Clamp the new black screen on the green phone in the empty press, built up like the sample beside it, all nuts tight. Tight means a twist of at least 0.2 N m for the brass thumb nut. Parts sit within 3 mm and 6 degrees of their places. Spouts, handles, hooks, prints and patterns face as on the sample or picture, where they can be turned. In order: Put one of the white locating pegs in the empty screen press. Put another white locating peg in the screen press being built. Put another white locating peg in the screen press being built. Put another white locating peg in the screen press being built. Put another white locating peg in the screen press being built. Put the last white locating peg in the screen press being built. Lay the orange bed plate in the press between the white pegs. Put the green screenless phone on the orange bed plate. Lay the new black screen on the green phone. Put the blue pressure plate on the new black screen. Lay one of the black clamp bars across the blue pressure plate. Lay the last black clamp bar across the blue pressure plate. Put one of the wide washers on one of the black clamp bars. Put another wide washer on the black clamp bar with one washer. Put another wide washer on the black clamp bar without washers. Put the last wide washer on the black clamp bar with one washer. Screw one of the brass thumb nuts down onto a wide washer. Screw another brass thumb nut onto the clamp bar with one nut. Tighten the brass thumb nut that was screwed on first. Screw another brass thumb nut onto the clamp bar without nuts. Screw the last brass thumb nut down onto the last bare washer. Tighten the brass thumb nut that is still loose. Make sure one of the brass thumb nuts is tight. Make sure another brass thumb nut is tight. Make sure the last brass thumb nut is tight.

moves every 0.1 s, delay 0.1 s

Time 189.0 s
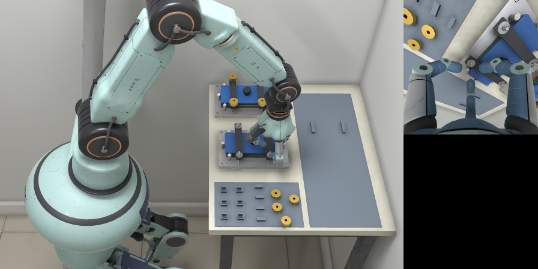C549 R549784477500600500486500599035t500475633i522513632m478513633e488659466

R502505452499474499500
R502511457499479499500
R502517464499484500500
R501519478499489500500
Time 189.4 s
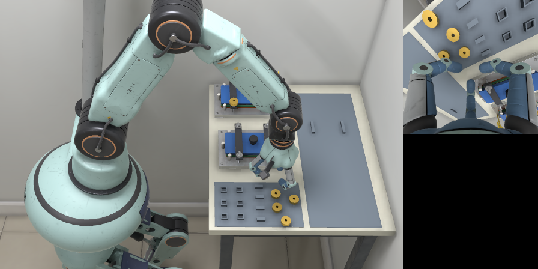C549 R549788455500600500447500585035t500475633i522513632m478513633e489660460

R501517491499493500500
R500510498
hold
R500500501500500500500
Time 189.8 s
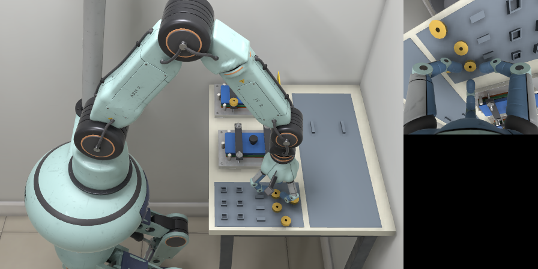C549 R550793451500600500440500580035t500475633i522513632m478513633e494663457

hold
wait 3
R500508500
R501516499
R501516499
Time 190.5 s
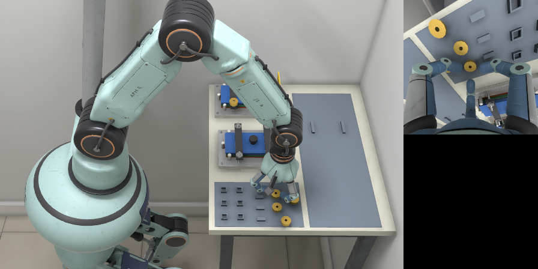C549 R550795451500600500440500580035t500475633i522513632m478513633e495664457

R501513500
R500507500
hold
Ri501500501
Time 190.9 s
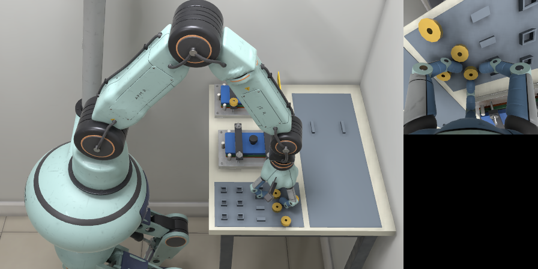C549 R550800451500600500440500580034t500475633i521513632m478513633e499667457

R500501500
Rt500505500i497498501m504498500
hold
Rt500505500i497498501m504497500
Rt500503500i497498501m504497500
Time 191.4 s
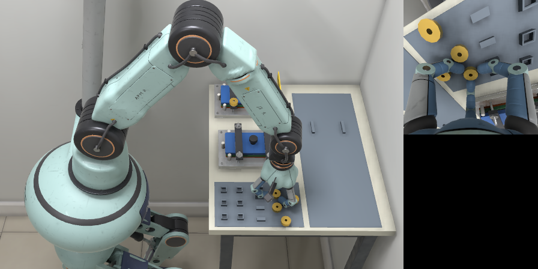C549 R550800451500600500440500580028t500478633i519511632m481511633e499667457

Rt500503500i496498501m504497500
Rt500503500i496498500m502499500
Rt500500499i499499499m502499499
Rt500502497i496498496m505497496
Rt500504496i493496495m508496494
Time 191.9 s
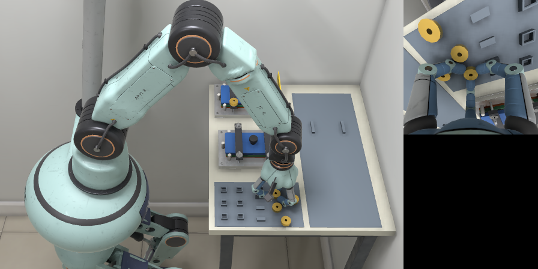C549 R550800451500600500440500580022t500481633i516509633m483509633e499667457

Rt500503498i495497497m506497496
Rm505498498
hold
hold
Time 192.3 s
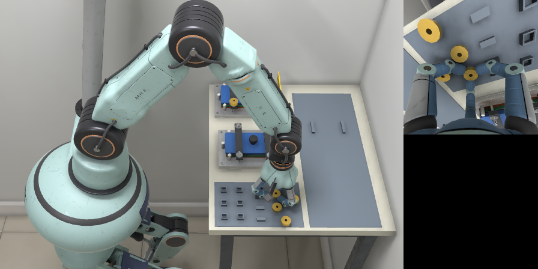C549 R550800451500600500440500580021t500481632i516509632m484509632e499667457

R500491500
R499481502500499500500
R496472508500496500500
R493466516500491500500
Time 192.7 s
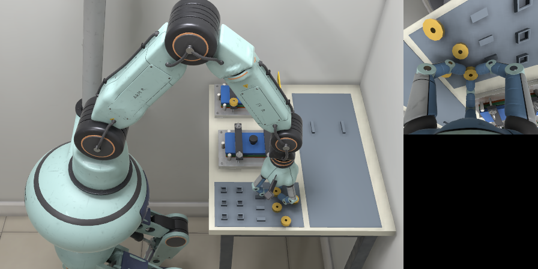C549 R550798451500600500440500580021t500481632i516509632m484509632e496665457

R488468527500484500500
R483476537500478500500m505497497
R480486544500472500500t500503498i494497496m506497496
R479494546500467501500t500504498i493497496m507496496
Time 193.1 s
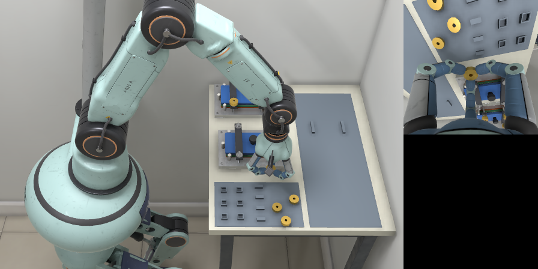C549 R545783462501600499423501564021t500481632i516509632m484509632e484657462

R479498547501464501500i493496496
R480500546501464501500m507496496
R479501546501466500500
R480502546501470500500m507497496
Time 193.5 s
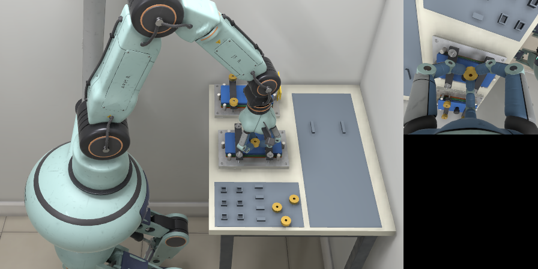C549 R536782482500600499401500517020t500481632i516508631m484508632e479655466

R482503541500477501500
R486504533500484501500
R491506521501490500500
R495507511501495500500i494497497m506497497
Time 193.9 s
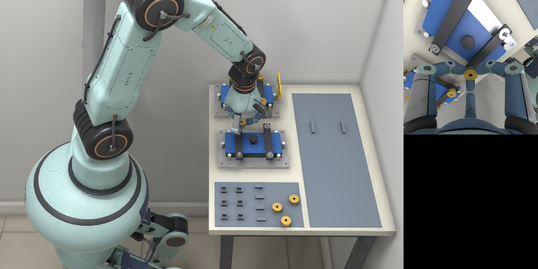C549 R528783500500600499402500481020t500481632i516508631m485508632e478655471

R498505504t500503499i495498497m505498497
Rt500502499
R500500500501500500500
hold
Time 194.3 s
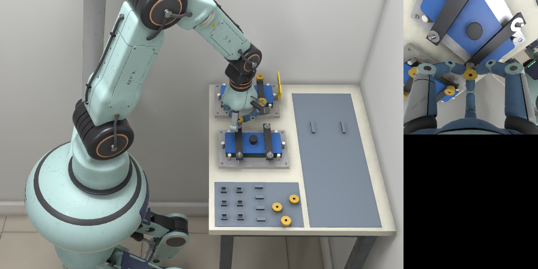C549 R527785503500600499403500476020t500481632i516508632m484508632e479656472

hold
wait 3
R500500501
R500502501500497500500
R500504501500493500500
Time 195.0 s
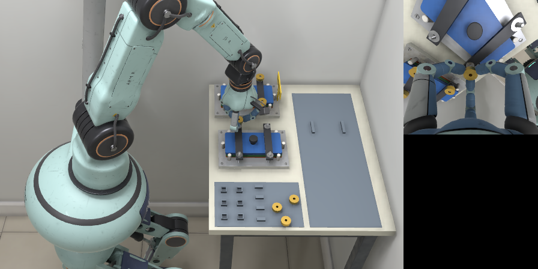C549 R527785503500600500403500476021t500481632i516508632m484508632e479656472

R500505500500490500500
R500505500500488500500
R500505500500491500500
R500505500500496500500
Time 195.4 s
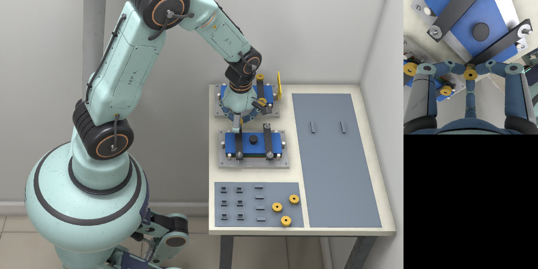C549 R527787503500600500407500463021t500481632i516508632m484508632e480656473

R500504500
R500502500m504498498
hold
hold
R500501500500523500500t500504498i494497497m506497497
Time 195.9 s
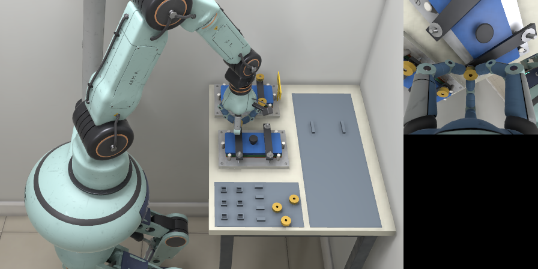C549 R527788503500600500409500460021t500481632i516508631m484508632e481657473

R500501500500547500500m506496496
R500501500500555500500i493496496
R501501500500556500500t500505497i492496495m507495495
R501501500500556500500t500506497i491495495m509495495
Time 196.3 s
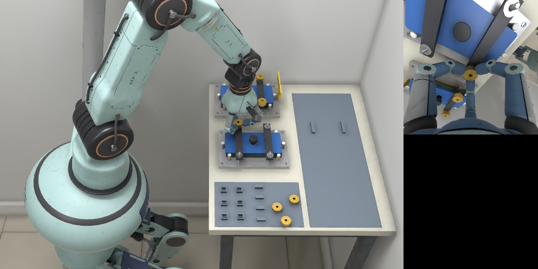C549 R527788503500600500400500503020t500481632i516508631m484508632e481657473

R500500499500555500500i490495494
R500500499500556500500m509495495
R500501499500557500500
R500501500500556500500
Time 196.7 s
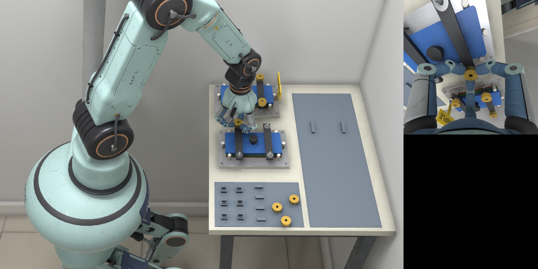C549 R527788503501600500435501576020t500482631i516508631m485508632e481657473

R500500500501556500500
R500500499501556500500
R500501499500556500500
R500501500500556500500
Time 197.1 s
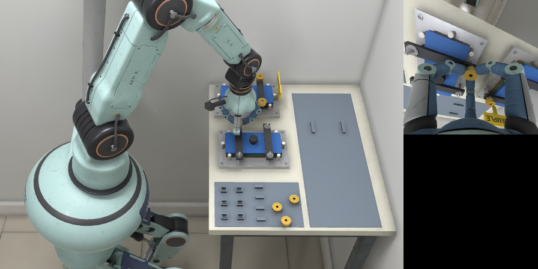C549 R527788503501600500514500599020t500482631i516508631m485508632e482657473

R500500500500556500500
R500500500501556500500
R500500500501557500500
R500500500500556500500
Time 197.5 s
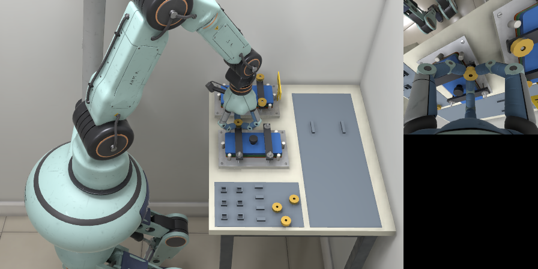C549 R527788503500600500583500555019t500482631i516508631m485508632e482657473

R500500500500556500500
R500500500500557500500
R500500500500556500500
R500500501500556500500
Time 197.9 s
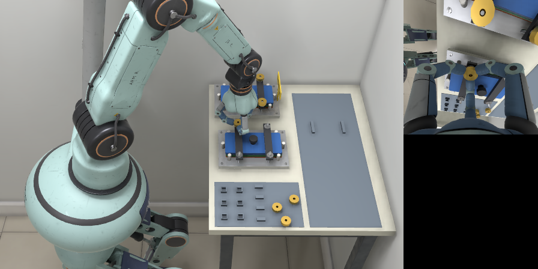C549 R527788503500600500597500474019t500482632i516508631m485508632e482657473

R500500501500556499500
R500500500500556499500
R500500500501555500500
R501500500501555500500
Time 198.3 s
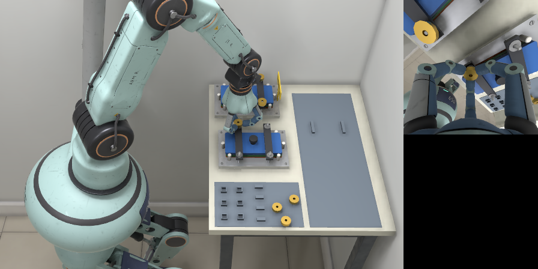C549 R527788503500600500535500406019t500482632i516508631m485508632e482657473

R501500500500556500500
R501500500500556500500
R501500500500552500500
R501500500500533500500
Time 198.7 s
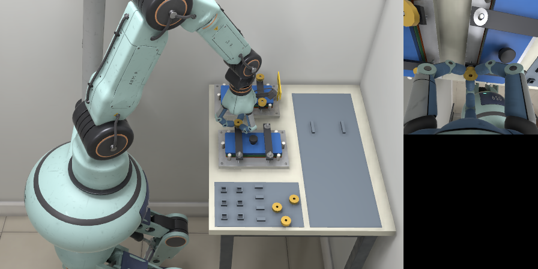C549 R527788503500600500454500411019t500482632i515508631m484508632e482657473

hold
R501500500500502500500
hold
hold
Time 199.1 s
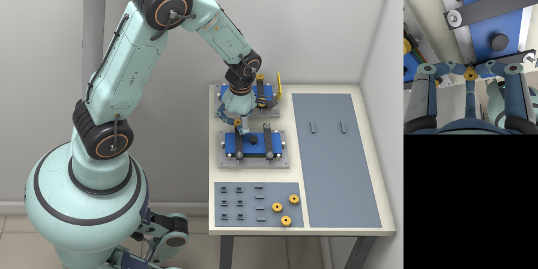C549 R527788503500600500430500429019t500482632i515508631m484508632e482657473

Rt500504498i493496496m507496496
R501500500500498500500t500502499i497499499m503499499
Rt500499500i501500500m499500500
R500500500500494500500t500497500i503501500m498501500
R500500500499475500500t500497500m498501500
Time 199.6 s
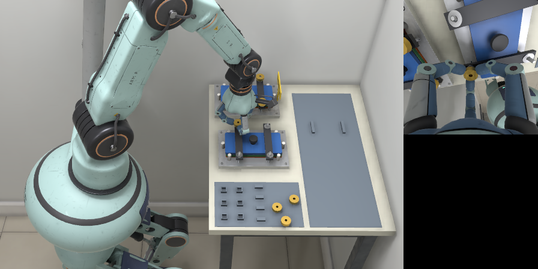C549 R527788503500600500430500428021t500481632i516509632m483509632e482657473

R500500500499455500500
R500500500500447500500
R500500500500445500500
R500500500500444500500i500501500m499501500
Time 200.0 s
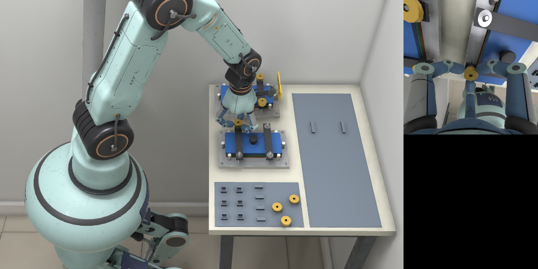C549 R527788503501600500479500402026t500478632i518510632m481509632e481657473

R500499500500444501500i501501501
R500499499500444500500m499501500
R500500500500445500500t500499501
R500500500500445500500i501501500m500501500
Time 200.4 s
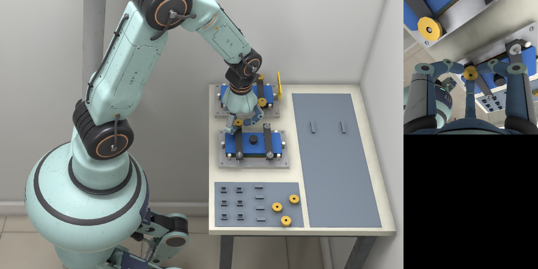C549 R527788503500600500560500420028t500478632i519510632m481510632e481657473

R500500500500444500500
R500500500499444500500
R500500500499444500500
R500500500500444500500
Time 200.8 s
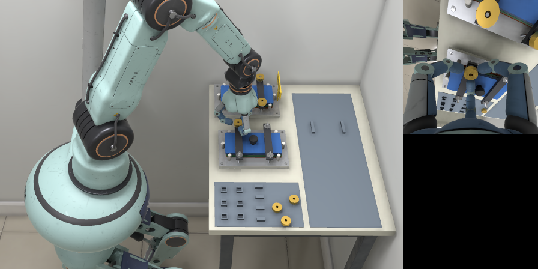C549 R527788503501600500600499491029t500477633i520511632m481511632e481657473

R500500500500445500500
R500500500500444500500
R500500500499444500500
R500500500499443500500
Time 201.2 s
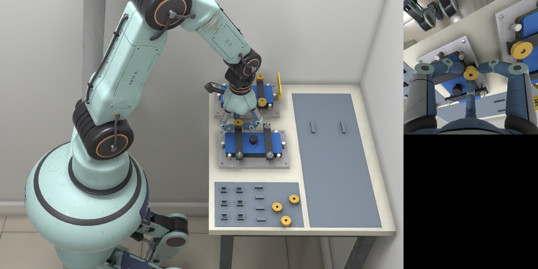C549 R527788503501600500580499560029t500477633i520511632m481511632e481657473

R500500500500443501500
R500500500500445501500
R500500500500444500500
R500500500500444500500
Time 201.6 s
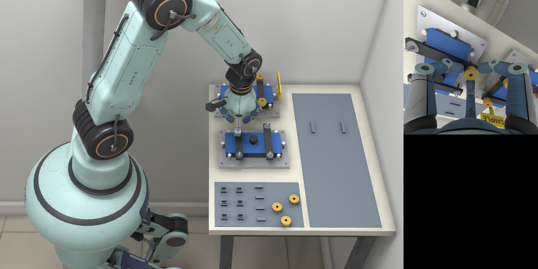C549 R527788503500600500498500600029t500477633i520511632m481511632e481657473

R500500500500445500500
R500500500500444500500
R500500500500443499500
R500500500500445499500
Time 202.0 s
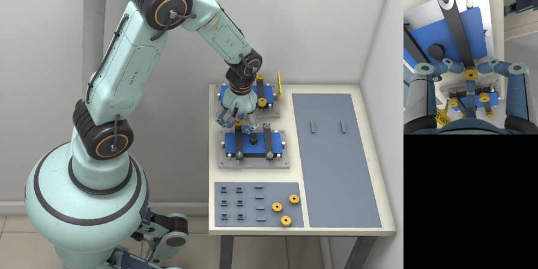C549 R527788503500600500423500564029t500477633i520511632m481511632e481657473

R500500500499445500500
R500500500499444500500
R500500500500448500500
R500500500500467500500
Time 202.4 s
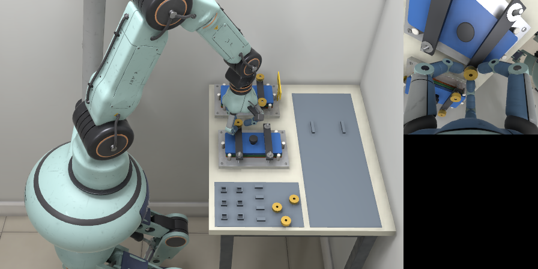C549 R527788503500600500401500486029t500477633i520511632m481511632e481657473

R500500500500488500500
hold
hold
Rt500505500i496498500m504498500
R500500500500501500500
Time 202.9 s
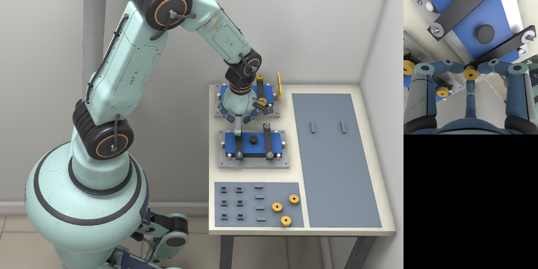C549 R527788503500600500409500458029t500477633i520511632m481511632e481657473

Rt500505500i496498500m504498500
R500500500500501500500t500499500i499500500m501500500
R500500500500502500500t500502498i496498497m504498497
R500500500500506500500t500505496i492495494m508495494
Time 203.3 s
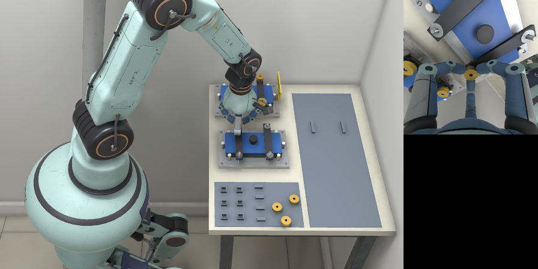C549 R527788503500600500409500459023t500481633i517510633m483510633e481657473

R500500500500524500500t500507495i489494493m511494493
R500500500500544500500i490495494m510494494
R500499500500554500500m509494494
R500499500500556500500t500506497
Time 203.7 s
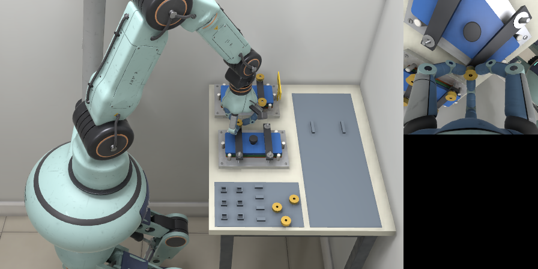C549 R527788503500600500400500493020t500482631i516509631m485509632e481657473

R501499500500555500500
R501499500500556500500
R500499500500556500500
R500499500501556500500
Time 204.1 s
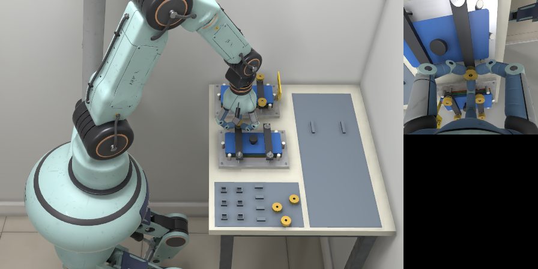C549 R527788503500600500429500570020t500482632i516509632m485509632e482657473

R500499500500556499500
R500499500500556500500
R500499500500555500500
R501499500500556500500
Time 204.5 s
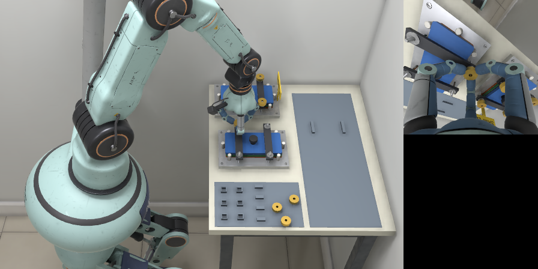C549 R527788503500600500504500600020t500482632i516509632m485509632e481657473

R500499500501556500500
R500499500501556500500
R500499500500556500500i490496494m508493494
R500499500500555500500
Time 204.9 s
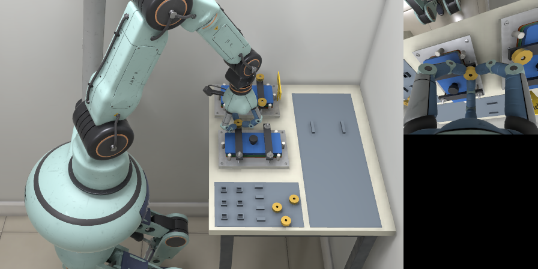C549 R527788503500600500578500563020t500482632i516508632m485509632e481657473

R500499500500555500500
R500499499500556500500
R500499499500557500500
R500499500500556499500
